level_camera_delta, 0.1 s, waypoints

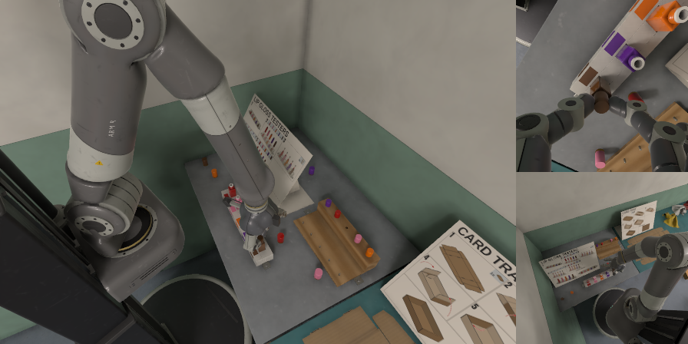R -17 728 433, 3 100 6, 47 -6 88, 13, tips 0 -20 175, 30 105 171, 0 16 178, -30 105 172. Base. Camera 831, -2 72 70, 100 3 0

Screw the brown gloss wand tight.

R500500500500580500488t500512496i500492504m500480491r500495503 B500500500
